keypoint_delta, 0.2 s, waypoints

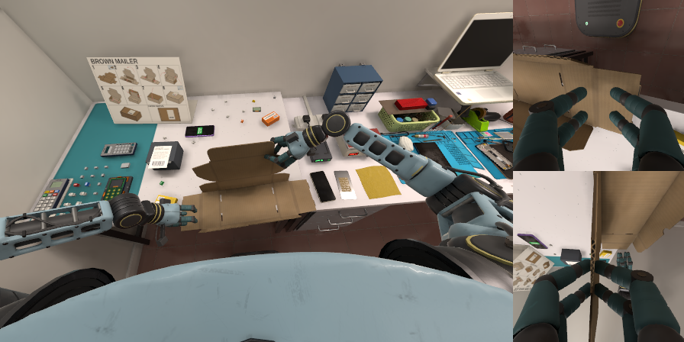R 46 477 321, -77 64 -7, 12 5 -99, 0, tips 19 -13 128, 19 0 124, -19 -1 127, -19 -13 129. L -248 628 164, 36 92 17, -92 38 -11, 29, tips 19 23 131, 19 -23 131, -19 -23 131, -19 23 131. Base. Camera 1484, 0 87 50, 100 0 0

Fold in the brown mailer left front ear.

R498504500501500498501500498t500514493i500486491m500475480r500528483 L486511445510491534500491530t500499500i500499501m500500500r500500500 B500500500
